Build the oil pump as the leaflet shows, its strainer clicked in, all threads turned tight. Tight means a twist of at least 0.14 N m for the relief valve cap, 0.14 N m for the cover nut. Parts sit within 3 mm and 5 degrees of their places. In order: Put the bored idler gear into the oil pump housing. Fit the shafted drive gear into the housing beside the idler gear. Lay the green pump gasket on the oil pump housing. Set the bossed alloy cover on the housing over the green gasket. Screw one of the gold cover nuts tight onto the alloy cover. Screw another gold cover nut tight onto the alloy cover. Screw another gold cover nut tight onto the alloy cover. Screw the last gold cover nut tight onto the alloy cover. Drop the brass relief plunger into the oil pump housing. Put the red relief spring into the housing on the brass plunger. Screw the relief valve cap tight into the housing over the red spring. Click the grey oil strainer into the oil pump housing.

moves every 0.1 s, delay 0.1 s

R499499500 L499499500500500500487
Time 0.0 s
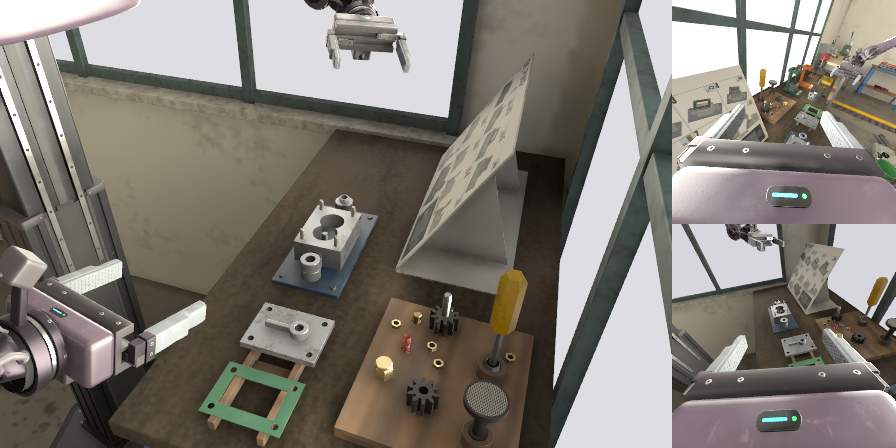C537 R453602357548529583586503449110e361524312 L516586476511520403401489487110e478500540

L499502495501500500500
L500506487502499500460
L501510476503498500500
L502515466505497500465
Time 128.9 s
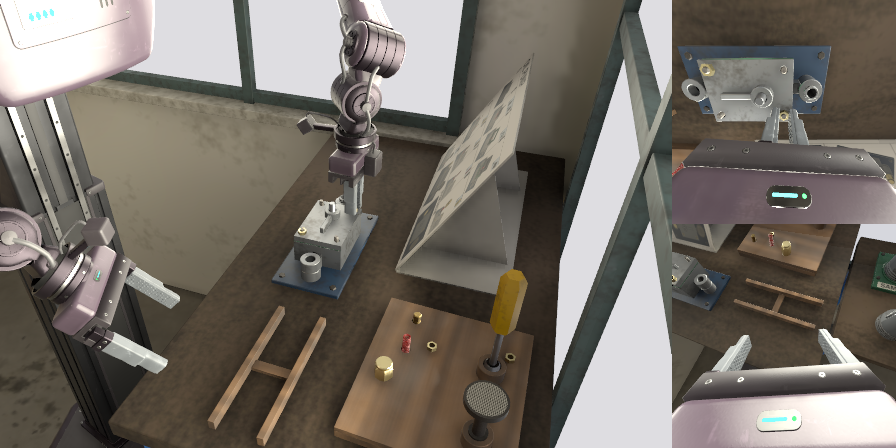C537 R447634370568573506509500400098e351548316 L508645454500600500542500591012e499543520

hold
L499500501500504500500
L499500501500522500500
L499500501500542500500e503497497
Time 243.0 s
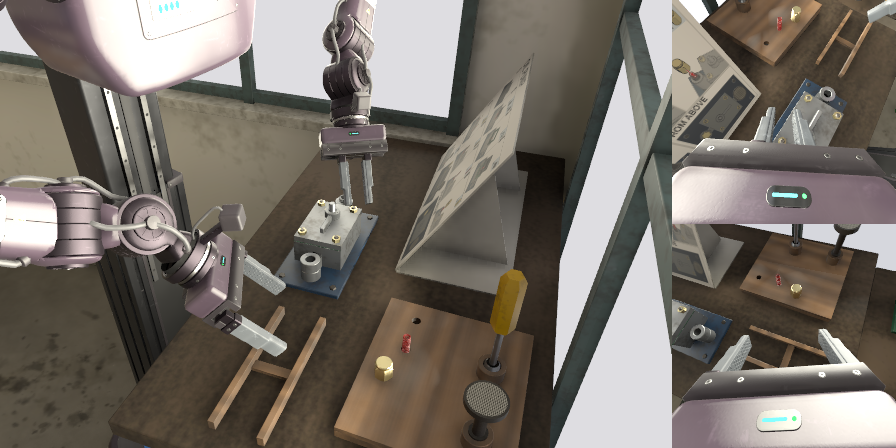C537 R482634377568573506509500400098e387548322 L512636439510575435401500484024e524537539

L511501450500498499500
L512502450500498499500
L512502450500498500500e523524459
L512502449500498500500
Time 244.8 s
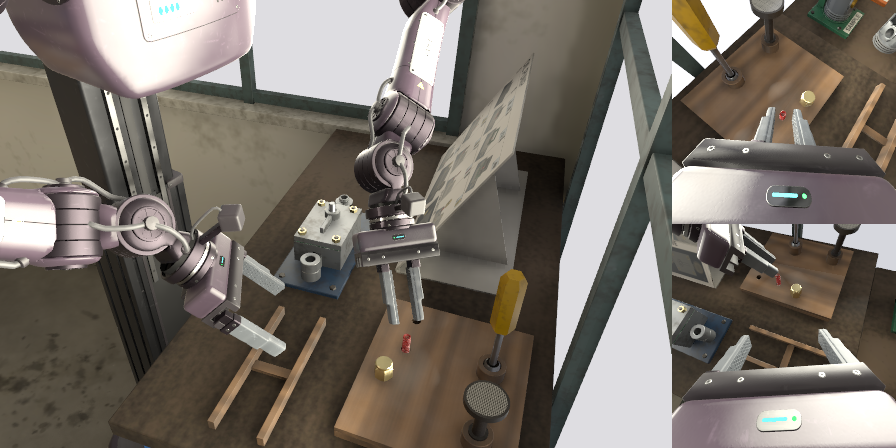C537 R482634377568573506509500400098e386548323 L525643384514575436402500478024e540561496

hold
hold
hold
L500505499
L500511496
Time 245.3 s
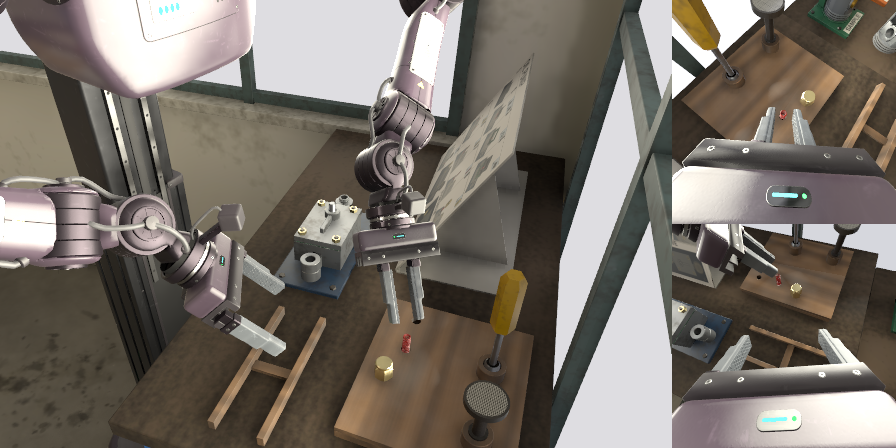C537 R482634377568573506509500400098e386548322 L525643384514575436402500478024e540561497

L500512495
L501511496
L500510497
L499507498
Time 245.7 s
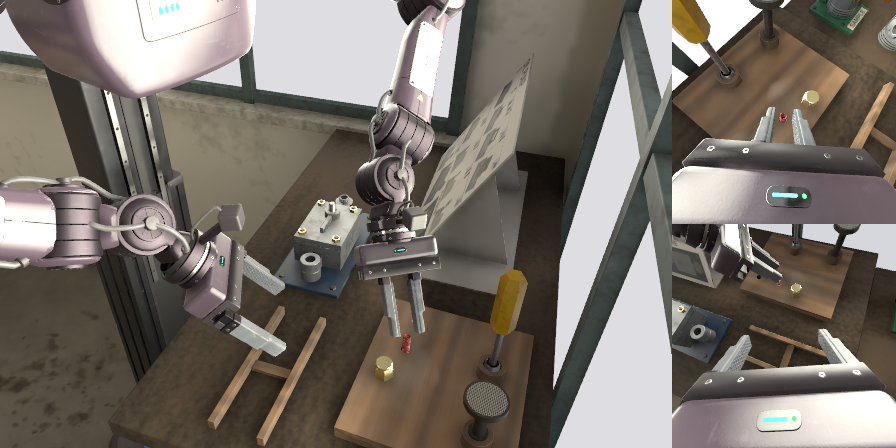C537 R482634377568573506509500400098e386548322 L526649382514576436402500478024e539564494

L500503499
hold
L500500501
L500500501500500500497
hold
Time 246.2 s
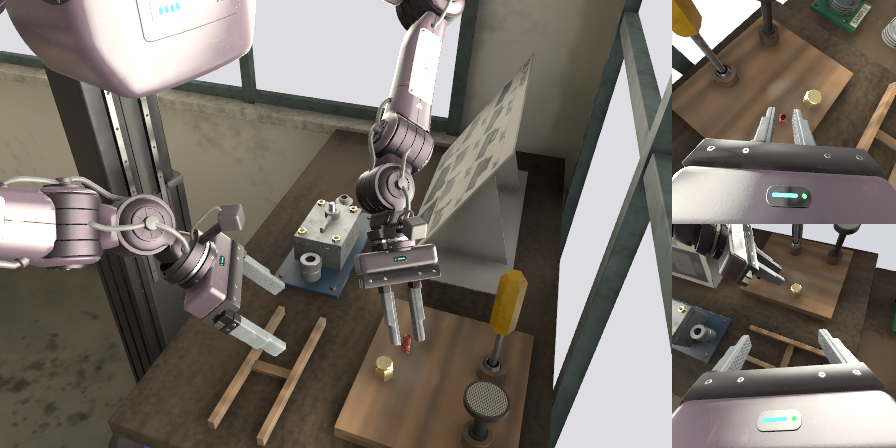C537 R482634377568573506509500400098e386548322 L526651381514575436402500478024e539565492

hold
hold
hold
L500499501500500500497
hold
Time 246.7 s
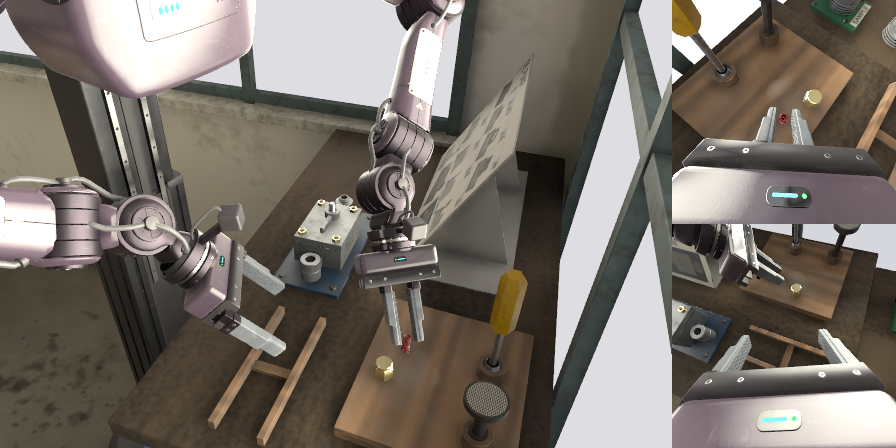C537 R482634377568573506509500400098e386548322 L526651381514576436402500478021e539565492

L500499501500500500497
hold
L499499501499499500497
hold
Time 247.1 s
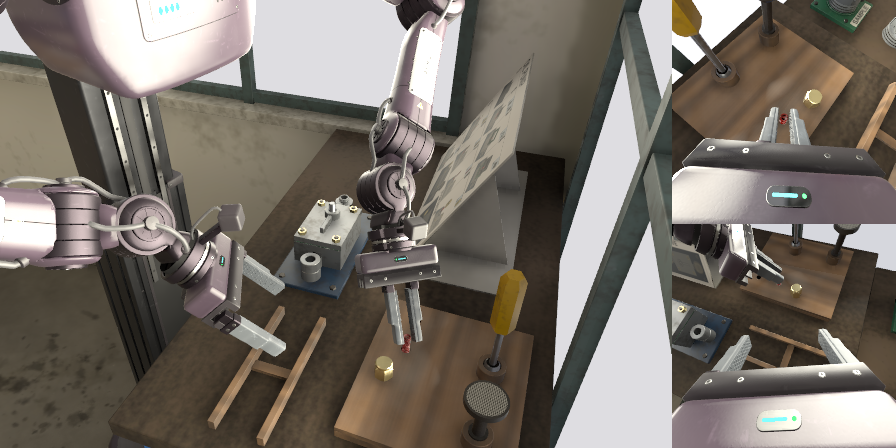C537 R482634377568573506509500400098e386548322 L526651381514576436402500478012e539565492

L499500501500500500497
hold
hold
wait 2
L500492501
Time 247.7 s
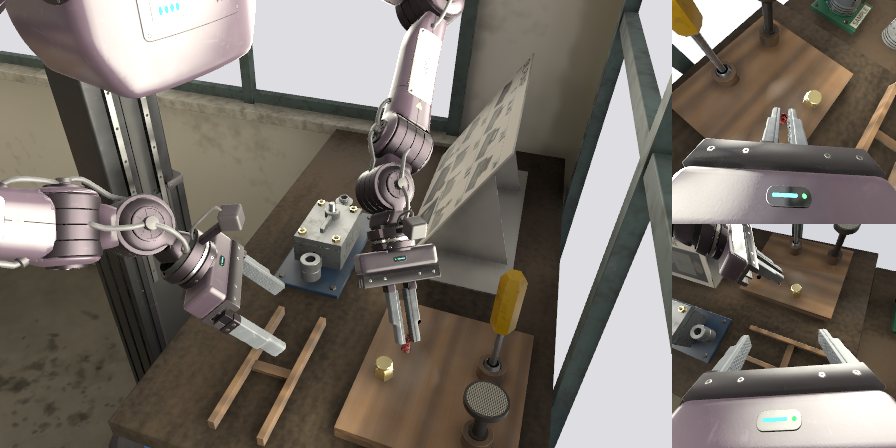C537 R482634377568573506509500400098e386548322 L526651381515575436403500477010e539565492

L500483502
L499475503
L497471508500501500500
L494471522500502500500
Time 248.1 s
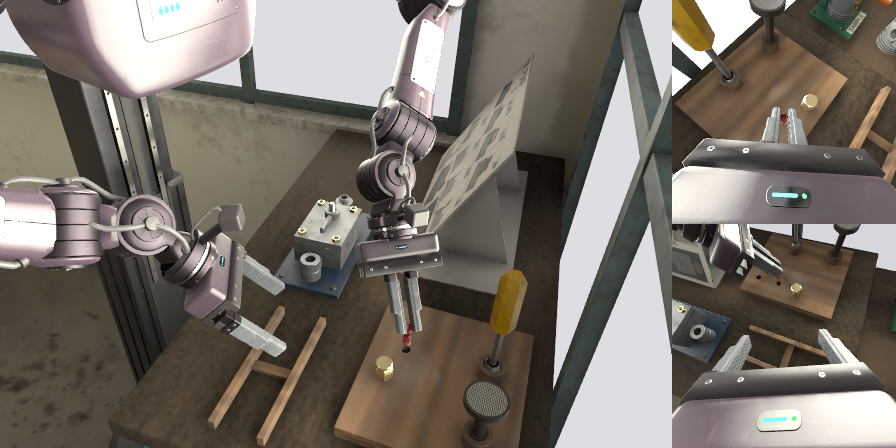C537 R482634377568573506509500400098e386548322 L526644382515575436403500477010e540562494

L491474536500503500500
L488478545500503500500
L487481548500503500500
L487486548500503500500
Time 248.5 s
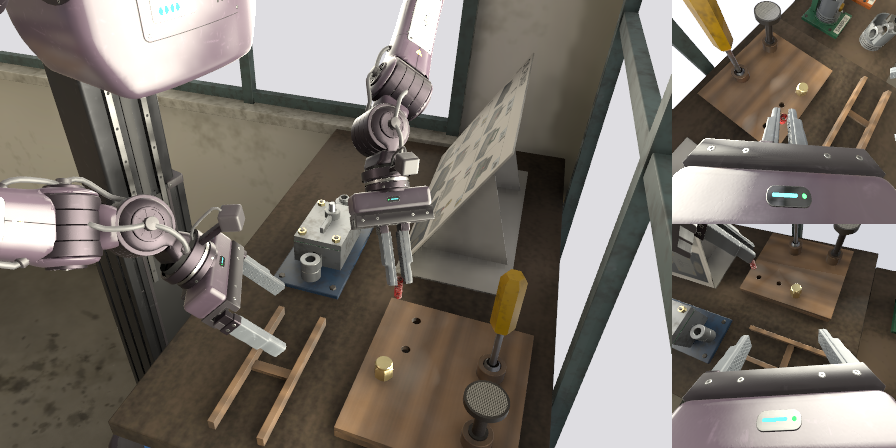C537 R482634377568573506509500400098e386548323 L522633395512575436402500481010e540554509

L487491548500504500500
L487495549500504500500
L487498550500504500500
L487500550500504500500
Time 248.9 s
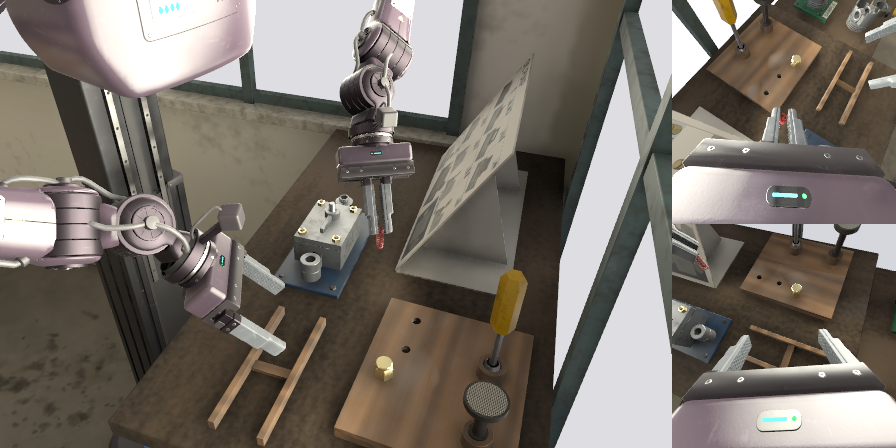C537 R482634377568573506509500400098e386548322 L516628420508576435401500487010e528540534

L486501550500503500500
L486503549500503500500
L487505549499504500500
L487506549499504500500
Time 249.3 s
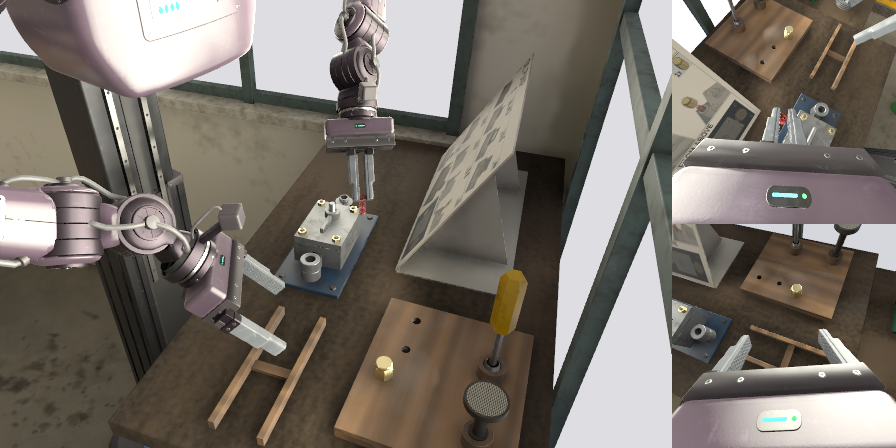C537 R482634377568573506509500400098e386548322 L510628440505576435400500492010e519529544

L488508547500503500500e479475511
L489511540500503500500e485485507
L491513532500502500500
L495514518
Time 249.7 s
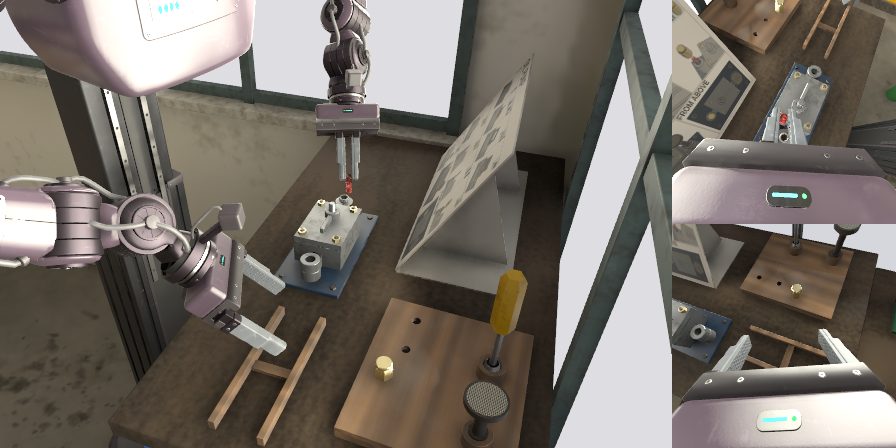C537 R482634377568573506509500400098e387548322 L505632460502575434400500497010e509518549

L498514506
L499509500
L499502500501501500500
L498499500
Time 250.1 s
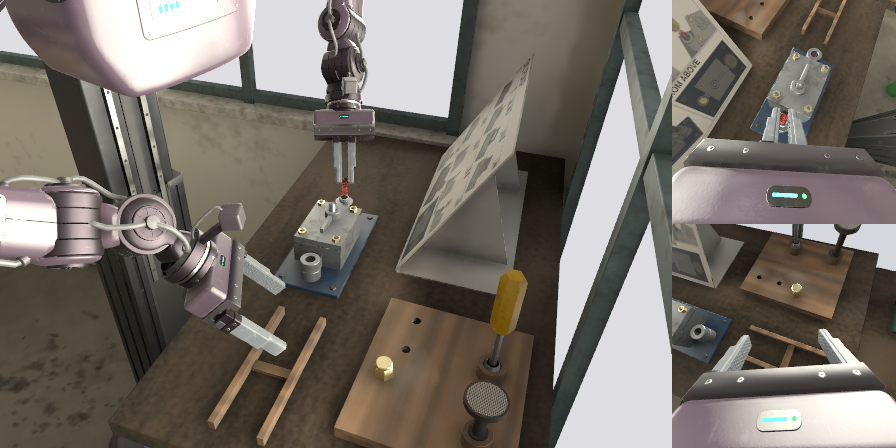C537 R482634377568573506509500400098e387548322 L504638465501575434400500498010e511520548

L498499500500500500500
hold
L499502500
L499504500
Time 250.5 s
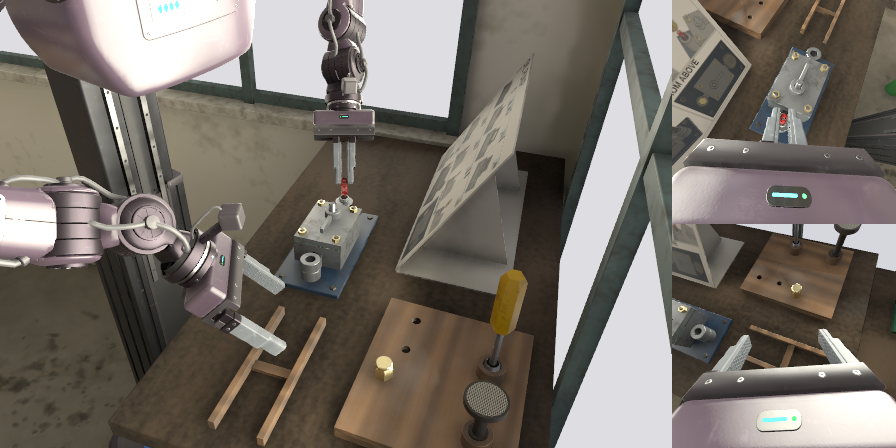C537 R482634377568573506509500400098e387548322 L504638465501575434400500499010e511520548

L499504500
L499503500
L499503500
L499504500
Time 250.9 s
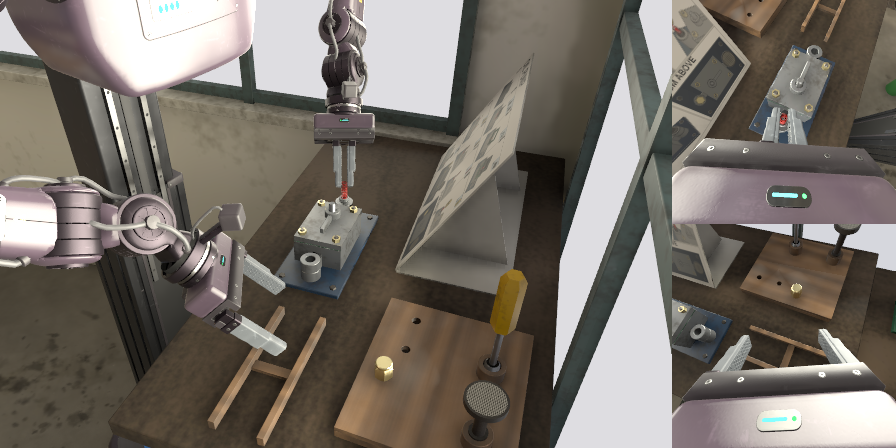C537 R482634377568573506509500400098e387548322 L504639464501575434400500499010e512522548

L499504500
L499504501
L499504501
L499503500
